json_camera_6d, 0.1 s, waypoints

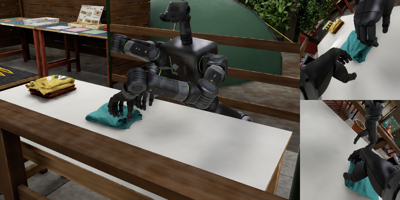R -14 23 1351, -3 94 34, -50 27 -82, 45, tips 15 17 125, 21 77 125, 4 77 125, -13 77 121, -28 79 109. L -105 67 1249, -4 91 41, 59 35 -72, 45, tips 15 -17 124, 22 -77 125, 4 -77 126, -13 -77 122, -28 -80 109. Base. Camera 600, 1 -93 -36
{"right": {"position": [-0.014, 0.023, 1.351], "rotation": [0.863, 0.198, -0.465, -0.504, 0.274, -0.819], "gripper": 0.045, "thumb": [0.015, 0.017, 0.125], "index": [0.021, 0.077, 0.125], "middle": [0.004, 0.077, 0.125], "ring": [-0.013, 0.077, 0.121], "little": [-0.028, 0.079, 0.109]}, "left": {"position": [-0.105, 0.067, 1.249], "rotation": [0.805, -0.212, 0.555, 0.592, 0.353, -0.724], "gripper": 0.045, "thumb": [0.015, -0.017, 0.124], "index": [0.022, -0.077, 0.125], "middle": [0.004, -0.077, 0.126], "ring": [-0.013, -0.077, 0.122], "little": [-0.028, -0.080, 0.109]}, "base": [0.000, 0.000, 0.000]}

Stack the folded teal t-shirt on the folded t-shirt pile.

{"right": {"position": [-0.024, 0.017, 1.365], "rotation": [0.753, 0.249, -0.609, -0.656, 0.218, -0.723], "gripper": 0.046, "thumb": [0.015, 0.017, 0.125], "index": [0.021, 0.076, 0.125], "middle": [0.004, 0.077, 0.125], "ring": [-0.013, 0.077, 0.121], "little": [-0.028, 0.079, 0.109]}, "left": {"position": [-0.111, 0.063, 1.259], "rotation": [0.842, -0.192, 0.504, 0.539, 0.357, -0.763], "gripper": 0.045, "thumb": [0.015, -0.017, 0.124], "index": [0.022, -0.077, 0.125], "middle": [0.004, -0.077, 0.125], "ring": [-0.013, -0.078, 0.122], "little": [-0.028, -0.080, 0.109]}, "base": [0.000, 0.000, 0.000]}
